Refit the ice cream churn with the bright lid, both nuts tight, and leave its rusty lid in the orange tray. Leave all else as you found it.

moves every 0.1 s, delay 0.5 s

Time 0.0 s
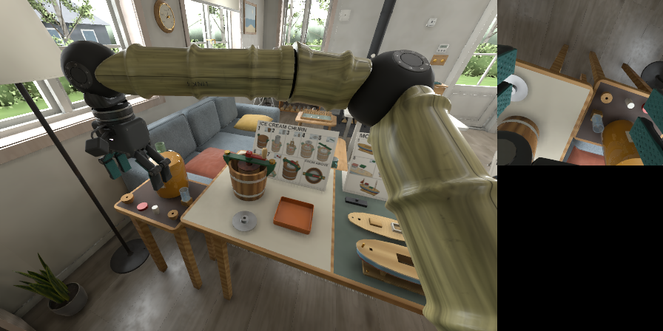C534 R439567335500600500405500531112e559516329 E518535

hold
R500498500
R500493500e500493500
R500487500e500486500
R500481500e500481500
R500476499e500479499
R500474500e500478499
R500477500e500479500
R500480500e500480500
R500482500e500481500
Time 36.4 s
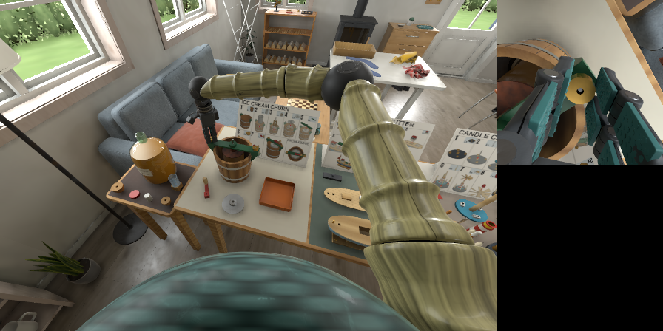C549 R458637415500600500445500583024e564554363 E501549

R499500500500449500500
R499500500500449500500
R499500500501461500500
R499500500501481500500
hold
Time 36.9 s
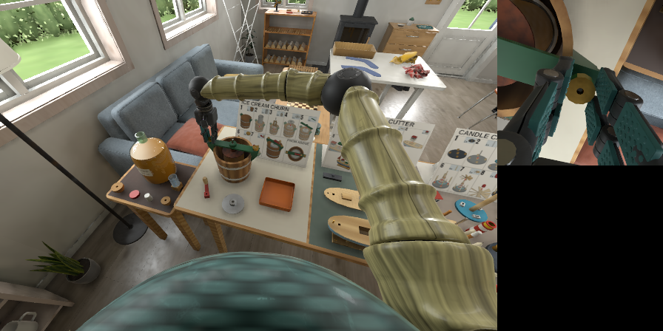C549 R458637415500600500400500504024e565558364 E501549

hold
R499500500500500500514
hold
hold
hold
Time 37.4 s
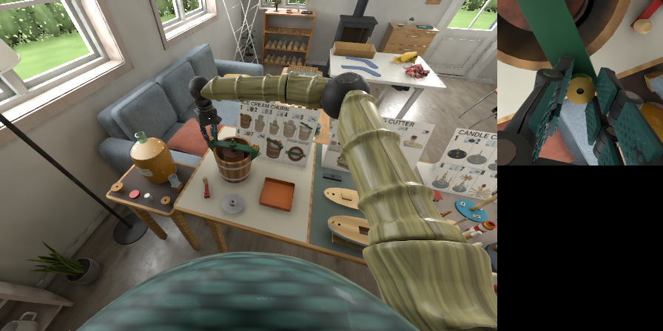C549 R458637415500600500418500443024e565560364 E501549

R500499499500504500500
R500500499500522500500e497488499
R500500500500542500500
R500499500500551500500
R500500499500552500500
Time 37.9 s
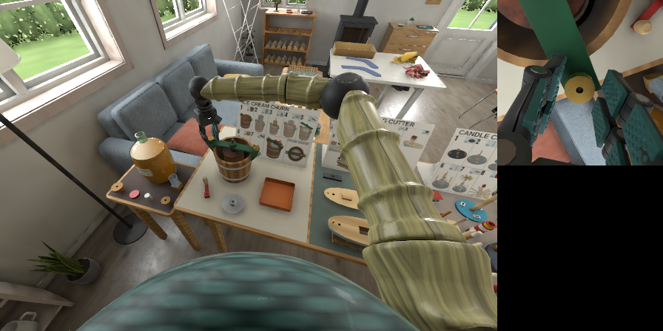C549 R458638415500600500418500442038e565560364 E501549

R500499500500553500500
R500500500500553500500
R499500500500552500500
R500499500500552500500
R500499500500553500500
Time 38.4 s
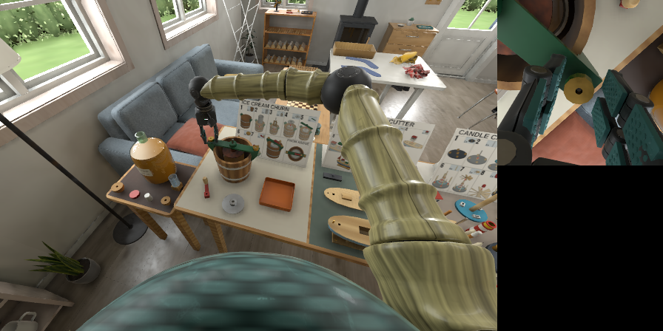C549 R458637415500600500400500501038e564554363 E501549

R500500499500553501500
R500500499500552501500
R500499500500552500500
R500499500500552500500
R500500500499553500500
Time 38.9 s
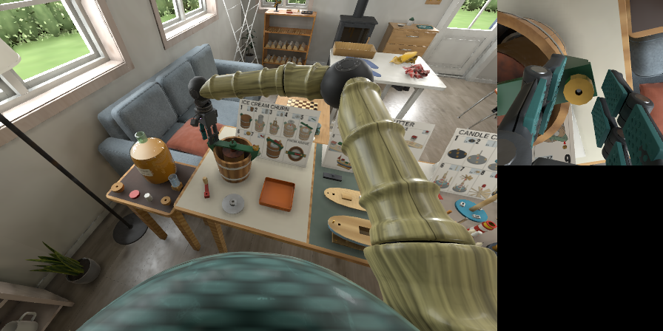C549 R458637415500600500446500584038e562549362 E501549

R500500500500553500500
R500500500500552500500
R500499499500552500500
R500499500500553500500
R500500500500553500500
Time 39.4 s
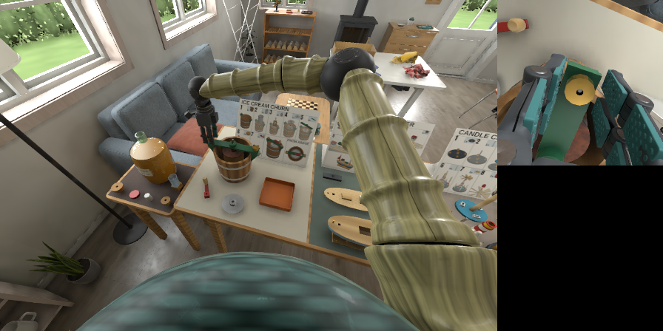C549 R458637415500600500540500592038e559544361 E501549

R500500500500552500500
R500499500500552500500
R500499499500553500500
R500499500500554500500e487480493
R500500500500555500500
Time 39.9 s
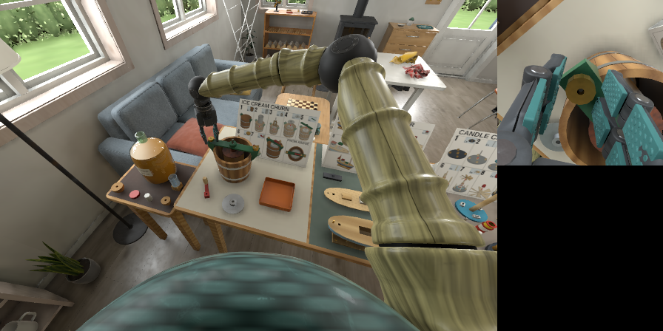C549 R458637415500600500599500517038e555537360 E501549

R499500500500552500500
R500500499500532500500
R500499500500512500500
hold
R500500500
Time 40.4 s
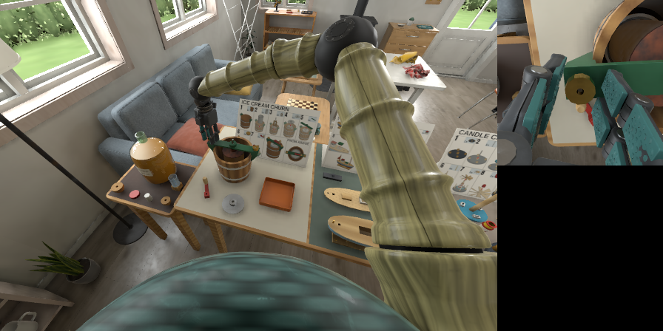C549 R458638415500600500567500426038e549528357 E501549

R500500500500499500462
hold
hold
hold
R500500500501496500500
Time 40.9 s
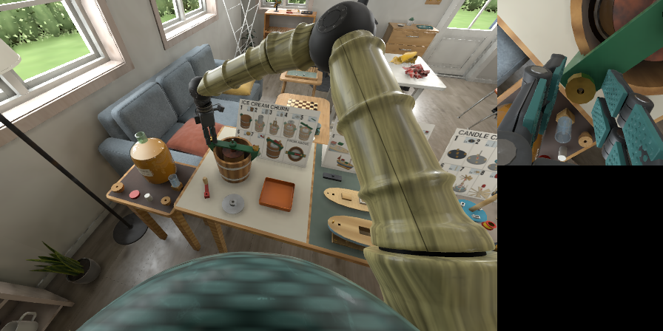C549 R458638415500600500533500406038e547526355 E501549

R500500500501477500500
R500500500500456500500
R500500500500447500500
R500500500500446500500
R499500500500447500500
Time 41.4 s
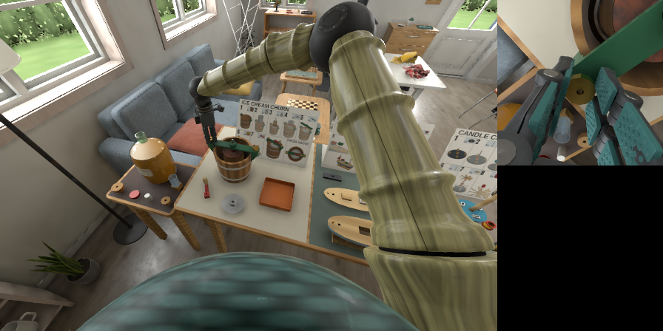C549 R458638415500600500534500406024e547526356 E501549

R499499500500447500500
R499499500500447500500
R499499500500447500500
R499499500500447500500
R499499500500447500500
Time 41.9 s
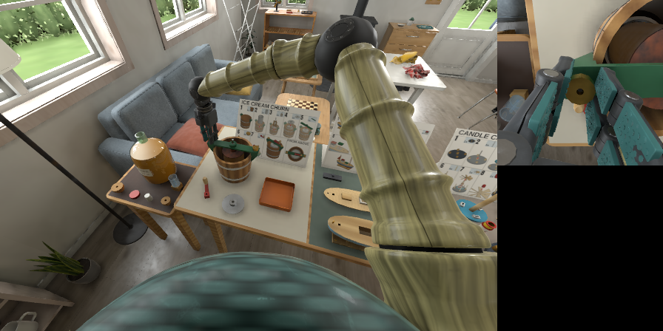C549 R458638415500600500593500463024e554534359 E501549

R499499500500447500500
R499499500500447500500
R499499500500447500500e508518503
R499499500500447500500
R499499500500447500500
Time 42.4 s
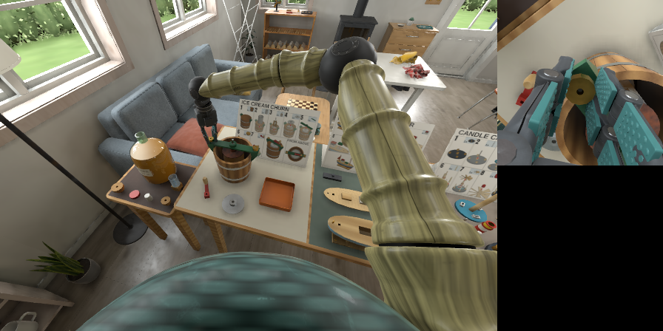C549 R458638415500600500582500557024e559542361 E501549

R499499500500448500500
R499499500500449500500
R499499500500449500500
R499499500500449500500
R499499500500450500500
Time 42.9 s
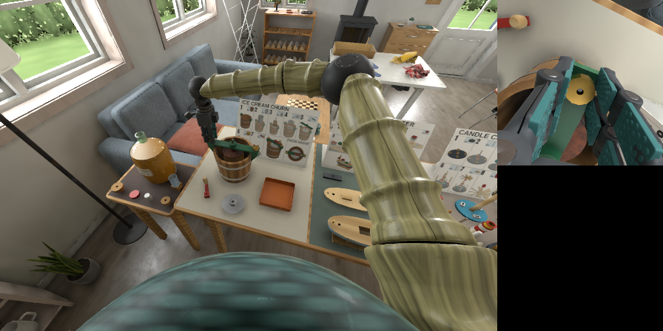C549 R458637415500600500496500600024e562550363 E501549

R499499500500449500500
R499499500500449500500
R499499500500449500500
R499499500500450500500
R499499500500450500500
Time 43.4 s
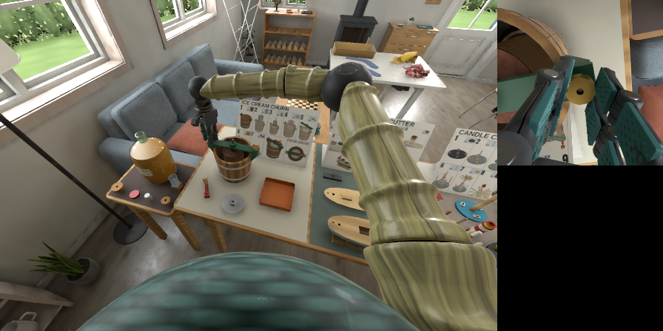C549 R458637415500600500416500554024e563555363 E501549

R499499500500459500500
R499499500500478500500
hold
hold
R499499500500501500514
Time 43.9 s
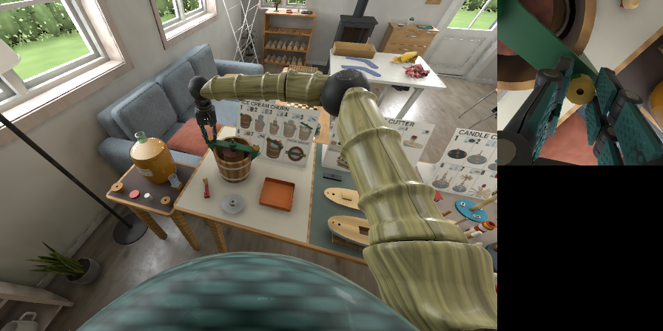C549 R458637415500600500407500464024e564559364 E501549

hold
hold
hold
R500500499500502500500
R500500499500519500500
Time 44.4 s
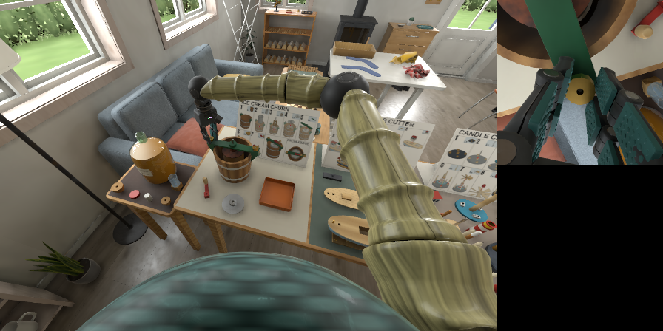C549 R458637415500600500421500438024e564559364 E501549

R500500500500540500500
R500500500500551500500
R500500500500552500500
R500500499500552500500
R500499500500552500500
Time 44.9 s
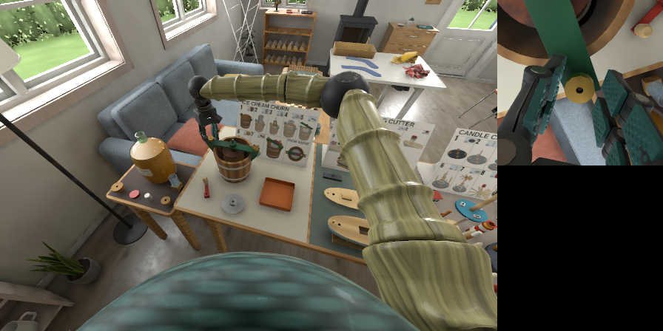C549 R458637415500600500418500442038e564559364 E501549

R500499500500552500500
R500499500500553500500
R500500499500553500500
R499500500500552500500
R500500500500552500500
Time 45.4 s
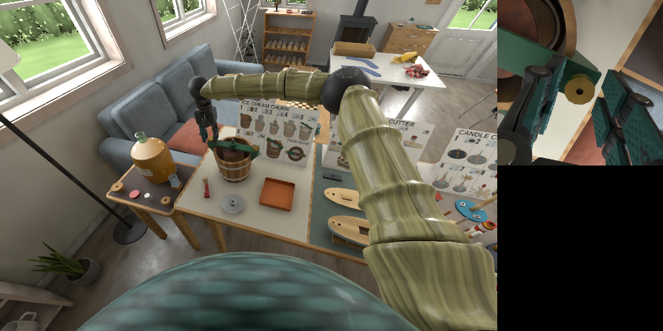C549 R458637415500600500405500532038e563555363 E501549

R500499500500552500500
R500499500500552500500
R500500500500552500500
R500500500501552500500
R500500499500553500500
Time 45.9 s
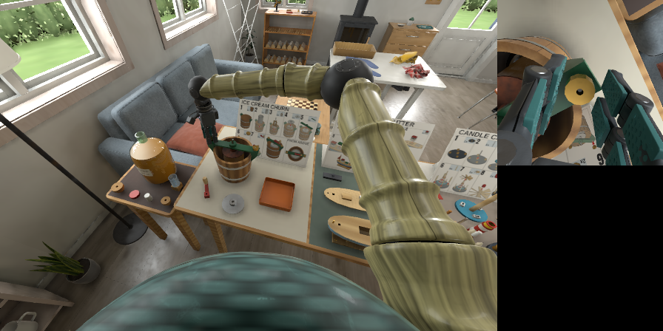C549 R458637415500600500474500597038e562550363 E501549

R500499499500553501500
R500499500500552500500
R500500500500552500500
R500500500500552500500
R500499500500552500500
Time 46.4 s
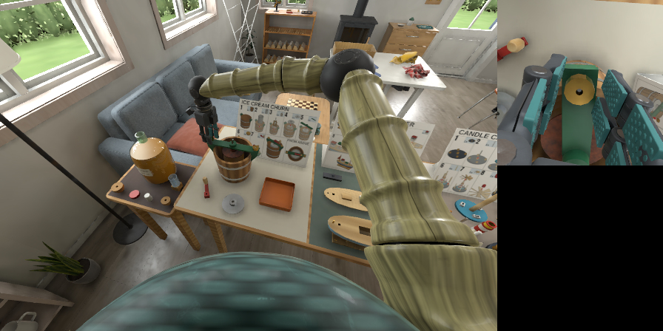C549 R458637415500600500566500575038e559544362 E501549

R500499499500552500500
R500500499500552500500
R499500500500552500500
R500499500500552500500
R500499500500552500500
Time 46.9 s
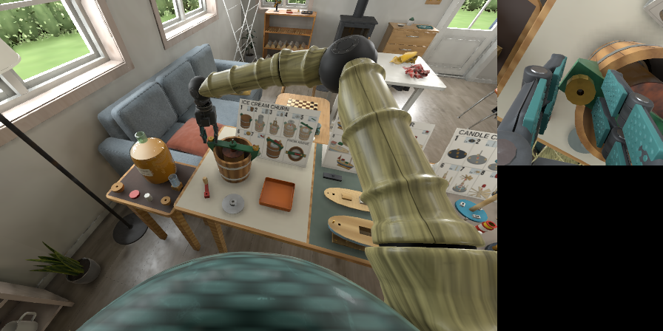C549 R458637415500600500599500487038e556537360 E501549

R500500499500552500500
R500500500500550500500
R500500500500533500500
R500499500500512500500
hold
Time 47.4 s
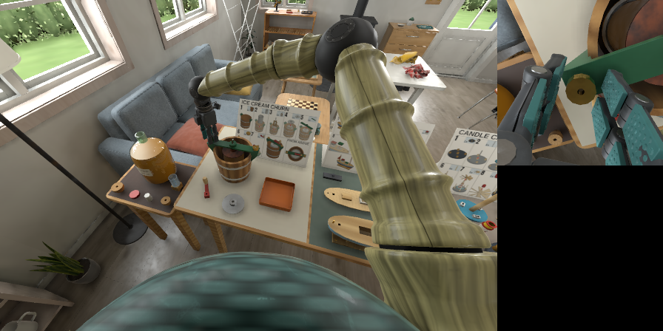C549 R458637415500600500544500410038e550529357 E501549

hold
R500500500500500500462
hold
hold
hold
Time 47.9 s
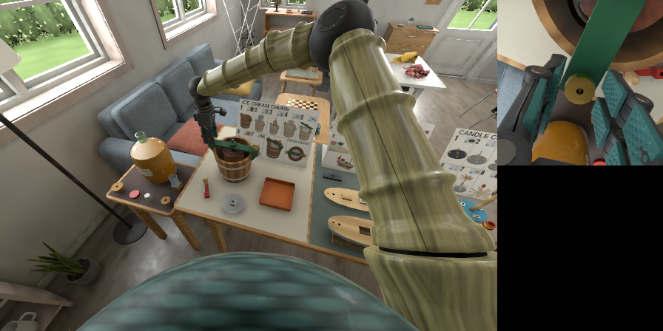C549 R458637415500600500487500401038e547525355 E501549

R500500500500497500500
R500500500500479500500
R500500499500457500500
R500500500500447500500
R500500500500447500500
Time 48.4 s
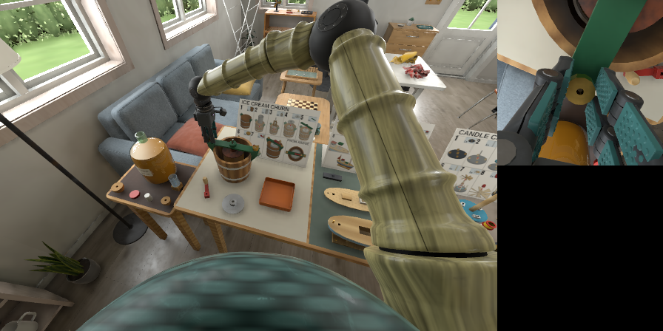C549 R458637415500600500487500401024e547525355 E501549

R500500500500447500500
R499500500500447500500
R500499500500447500500
R500499500500447500500
R499499500500447500500
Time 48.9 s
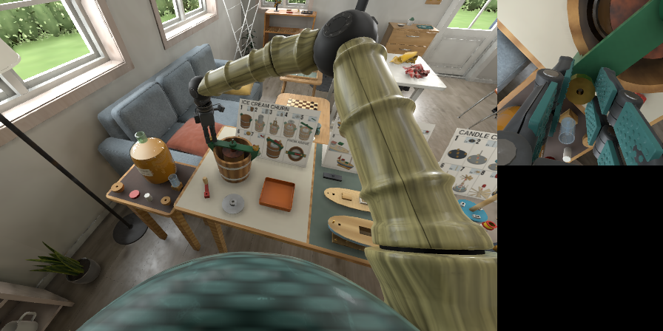C549 R458637415500600500539500408024e551530357 E501549

R499499500500447500500
R499499500500447500500
R499499500500447500500
R499499499500447500500e508516503
R499499500500447500500
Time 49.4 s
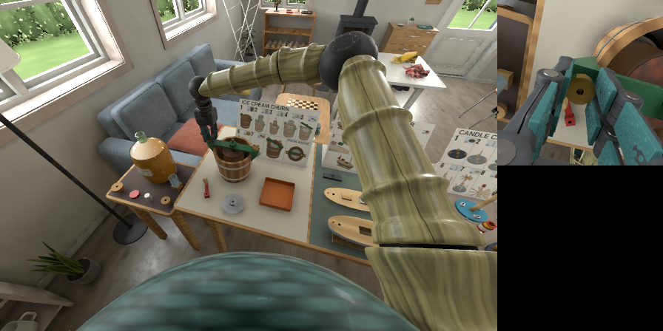C549 R458637415500600500600500492024e558540361 E501549

R499499500500447500500
R499499500501448500500
R499499500500449500500
R499499500500449500500
R499499499500449500500
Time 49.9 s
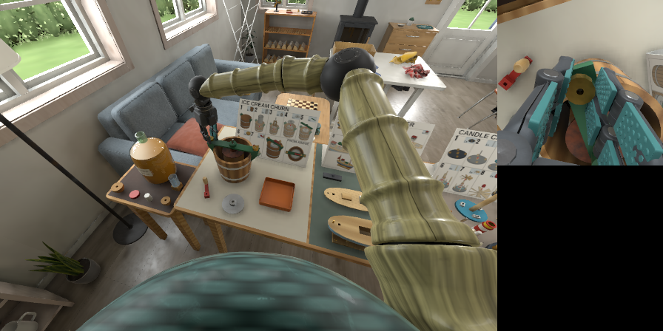C549 R458637415500600500561500579024e561548362 E501549

R499499499500449500500
R499499499500449500500
R499499499500449500500
R499499500500449500500
R499498500500450500500
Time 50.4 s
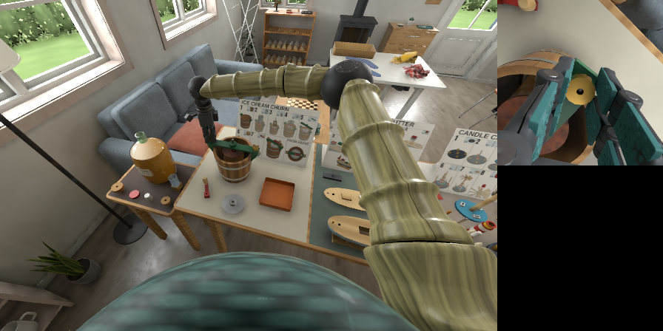C549 R458637415500600500469500595024e563553363 E501549

R499498499500450500500
R499498499500449500500
R500499500500449500500
R500500500500454500500
R500498500500472500500
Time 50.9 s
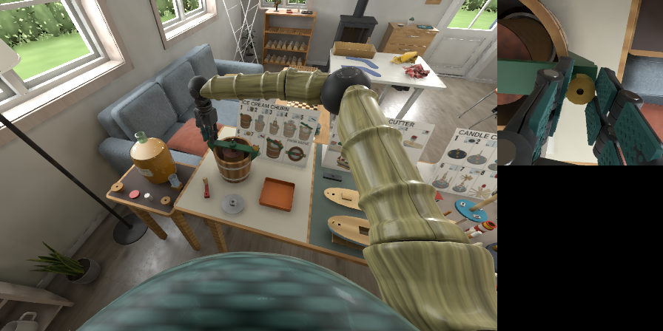C549 R458637415500600500405500530024e564557364 E501549

R500497499
R500497499
hold
hold
R500498500
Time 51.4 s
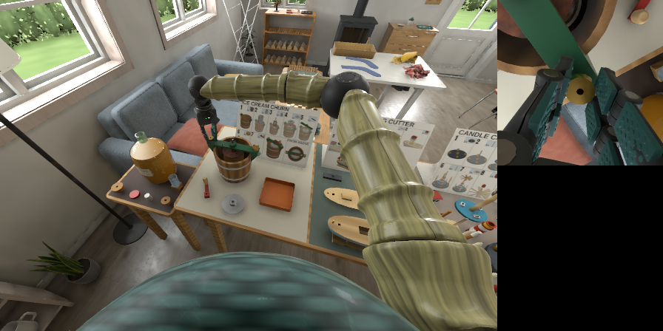C549 R458637415500600500416500445024e565560364 E501549

R500492500
R499486498
R498482487500501500500
R496482473500503500500
R497489455500505500500
R499497442499507500500
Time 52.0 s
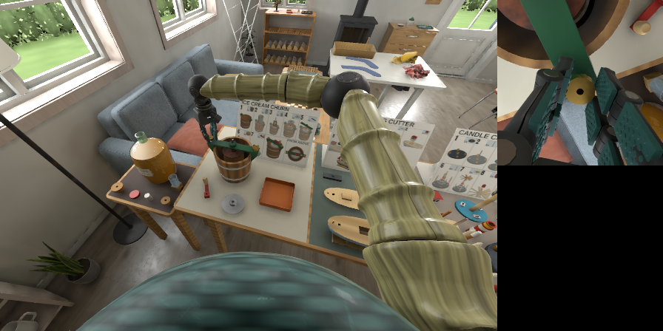C549 R458635415500600500418500443024e565558364 E501549

R500506435499509500500e515497498
R499512436499509500500
R499520437499509500500
R499527441499509500500
R499538447499509500500
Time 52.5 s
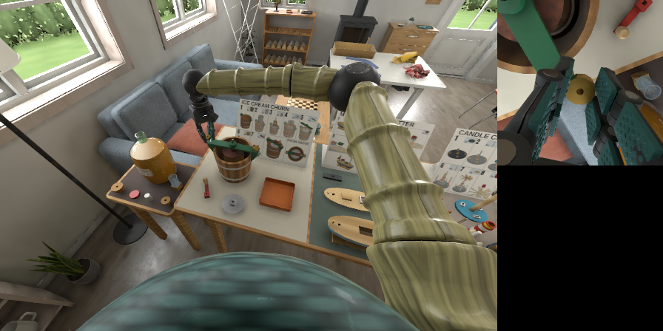C549 R457628401500600501415501448024e571552362 E501549

R500547455499509500500
R500554465499509500500e492529504
R499559475499509500500e491535504
R499562484499508500500e491539504
R500561492500507500500
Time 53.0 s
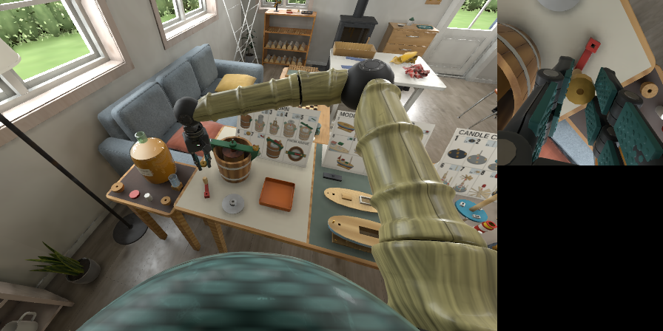C549 R457638368500600501407500463024e573553363 E501549

R500552496
R500540498
R500525500500500501500
R501516500
R500507500
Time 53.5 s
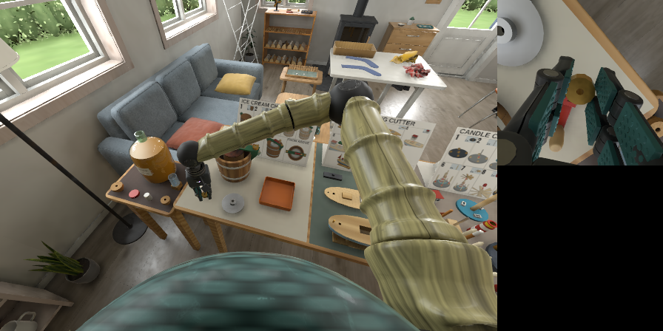C549 R457665354501600500403501477024e569567364 E501549

hold
hold
R500500500500500500521
hold
hold
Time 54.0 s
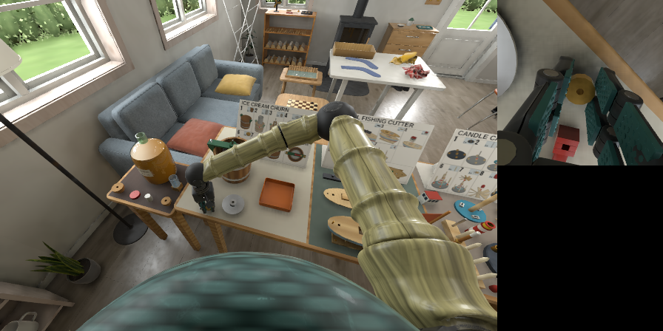C549 R457687353500600500402500480024e566580364 E501549

R500500500
hold
hold
hold
R500491500
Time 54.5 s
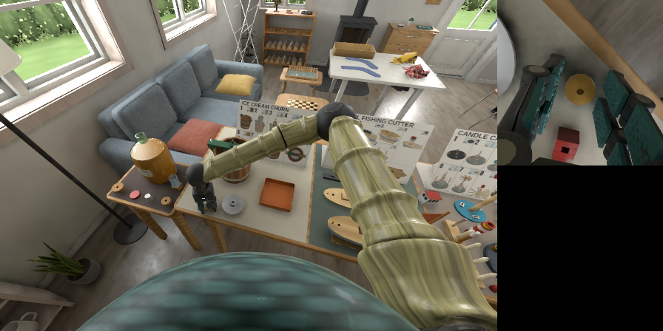C549 R457687353500600500402500480045e566580364 E501549

R500480500500502500500
R500466500500511500500
R501457501500522500500
R503457502500536500500e512479499
R504462503500547500500e512484499
R506466505499552500500e512485498
R507467508499553500500e513483498
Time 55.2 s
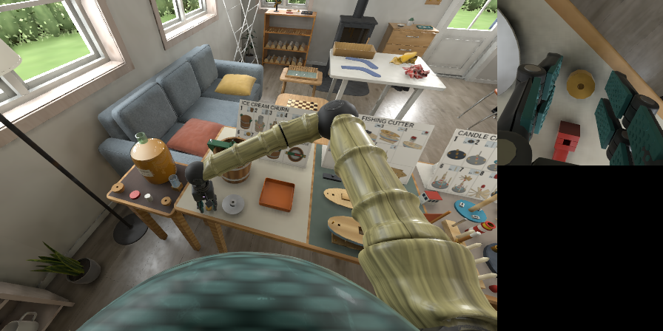C549 R457681353500600500401500484045e567575364 E501549

R510468508499554499500e515485497
R512466512500556500500e516480496
R515471512500556500500e519482495
R517470516500556500500e521480494
R519474517499555500500e520484494
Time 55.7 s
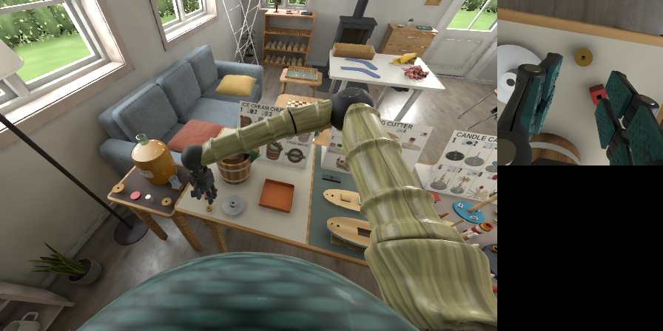C549 R459660355500600500418499558045e574566364 E501549

R522477519499556500500e522484493
R523480520500556500500e523483492
R524483521500556499500e522486492
R525484523500556499500e520487492
R526487524500555500500
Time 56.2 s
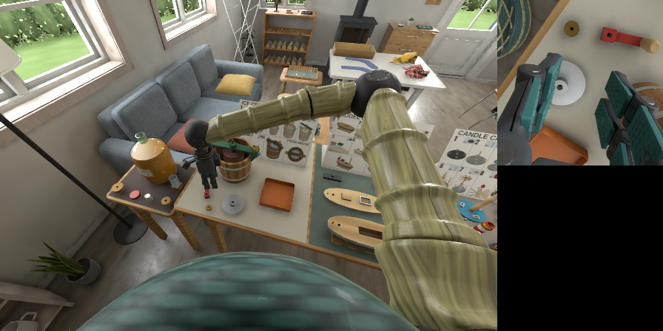C549 R467642362500600500509500600045e585554361 E501549

R527490524500555500500
R527491524500556500500
R527493524500556500500e519491491
R527495524500556500500e517494492
R528497525500556500500e516494492
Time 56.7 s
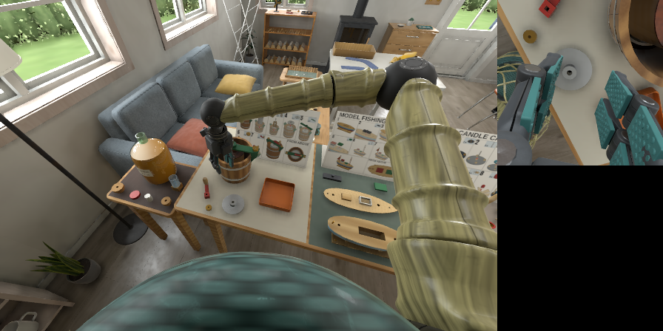C549 R480633373500600500591500542045e597547356 E501549

R528497525500555500500e514493492
R528498524500553500500e514493492
R527499524500551500500e512494493
R523500521500537499500e510496494
R518500516500519499500
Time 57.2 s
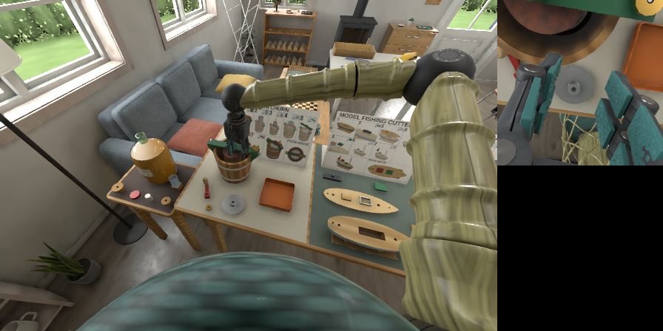C549 R495629387500600500581500442045e607542351 E501549

R510499509500507500500
R504499503
hold
hold
R498507501
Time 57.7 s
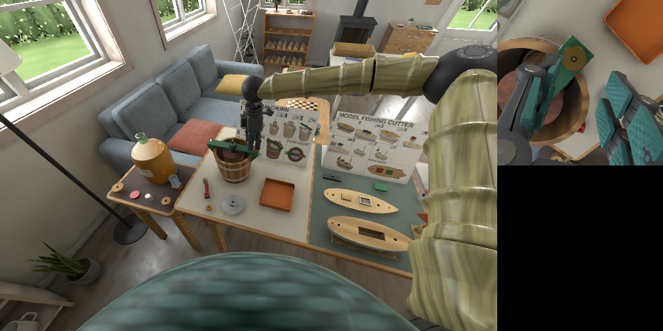C549 R509629399500600500511500401045e613540348 E501549

R497514501
R498519500
R499519500
R500517500
R500512500
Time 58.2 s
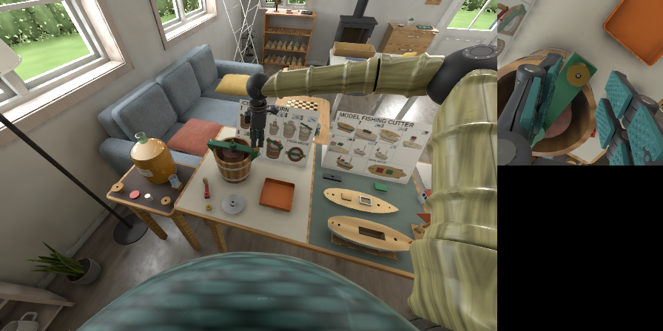C549 R511628401500600500507500400045e614540348 E501549

R500506500
hold
hold
R500500499500500500460
R500500500500500500460
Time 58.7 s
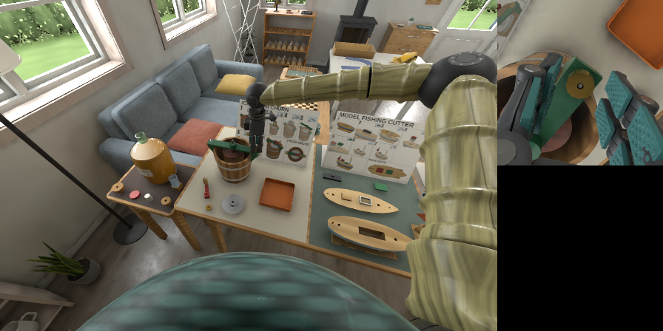C549 R510638401500600500507500400045e612545350 E501549

R500500500500500500460
R499500500500500500467
hold
hold
hold
hold
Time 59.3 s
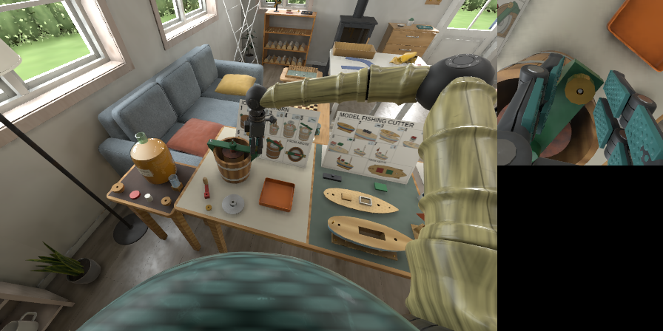C549 R510639401500600500508500400025e612545350 E501549

R499500500501479500500
R499500500501458500500e502508501
R499500500500450500500
R499500500500449500500
R499500500501448500500
R499500500501448500500e504510500
R499500500500449500500
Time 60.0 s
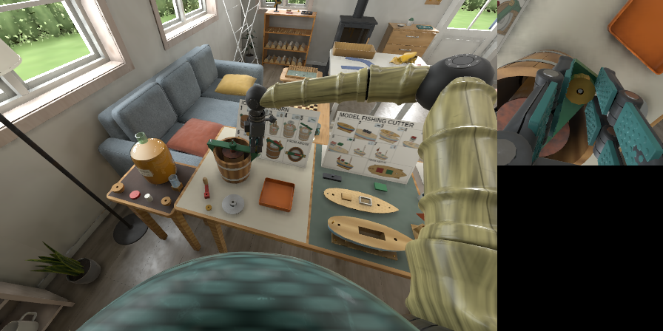C549 R510639401500600500528500404024e613546350 E501549

R499500500500449500500
R499500500500449500500
R499500500500450500500
R499500500500449500500e503508500
R499500500500449500500
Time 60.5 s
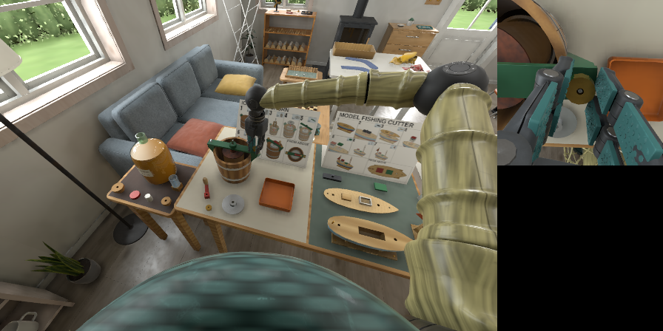C549 R510639401500600500594500467024e614550350 E501549

R499500500500449500500
R499500500500449500500
R499500500500449500500e502507500
R499500500500449500500
R499500500500449500500
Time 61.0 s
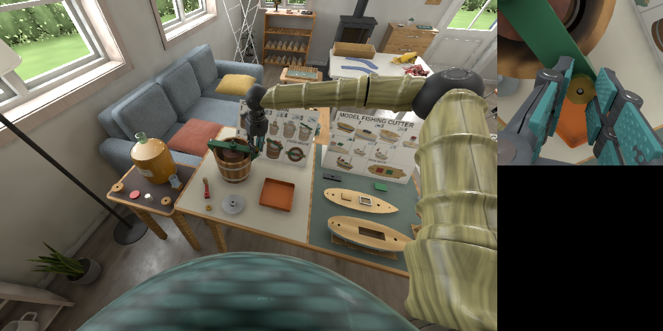C549 R510639401500600500582500558024e615553350 E501549

R499500500500450500500
R499500500500450500500e502506500
R499500500500449500500
R499500500500449500500
R499500500500449500500
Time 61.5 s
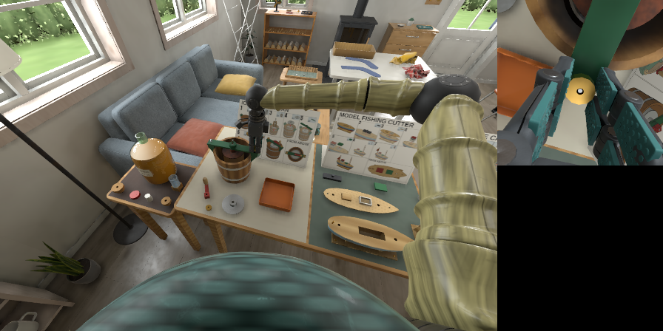C549 R510639401500600500500500600024e616555350 E501549

R499500500500450500500e501505500
R499500500500450500500
R499500500500449500500
R499500500501449500500e501505500
R499500500501449500500
